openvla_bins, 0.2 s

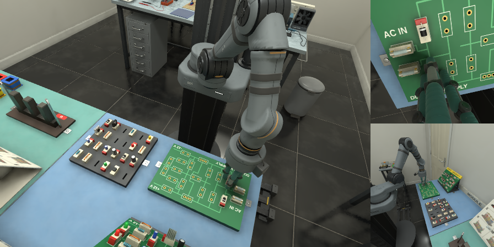R 152 195 700, -9 67 73, -99 3 -15, 26. Base. Camera 1466, 9 -67 -73

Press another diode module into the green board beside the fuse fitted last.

128 128 128 128 128 128 68 128 128 128
